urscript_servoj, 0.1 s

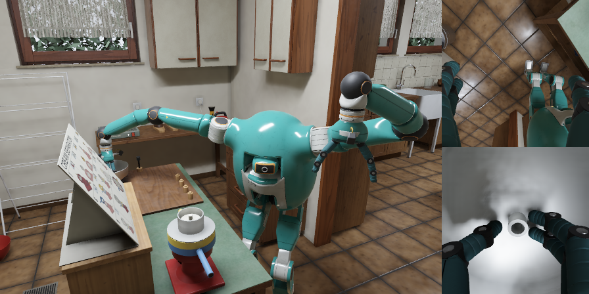R joints 103 104 -148 41 161 -66 -130, 257 -811 47, 1 0 -100, 44 90 0, 31, tips 0 -25 146, 12 23 147, -12 24 147. L joints 132 91 -72 97 -64 115 -43, 440 337 356, 0 -1 -100, 9 -100 1, 126, tips 0 75 145, 12 -74 147, -12 -74 147. Torso joints 401. Base. Camera 1262 377 685, -84 -43 -32, -45 89 -1
servoj([1.7895, 1.8134, -2.5773, 0.7154, 2.8073, -1.1443, -2.2717]) # right
rq_move(192) # right
set_thumb([0.000, -0.025, 0.146]) # right
set_index([0.012, 0.023, 0.147]) # right
set_middle([-0.012, 0.024, 0.147]) # right
servoj([2.3090, 1.5844, -1.2627, 1.6887, -1.1194, 2.0002, -0.7550]) # left
rq_move(0) # left
set_thumb([0.000, 0.075, 0.145]) # left
set_index([0.012, -0.074, 0.147]) # left
set_middle([-0.012, -0.074, 0.147]) # left
set_torso([0.401])
set_base([0.000, 0.000, 0.0000])

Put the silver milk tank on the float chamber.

servoj([1.7746, 1.8089, -2.5744, 0.7153, 2.8224, -1.1392, -2.2766]) # right
set_middle([-0.012, 0.023, 0.147]) # right
set_base([0.000, 0.000, 0.0001])
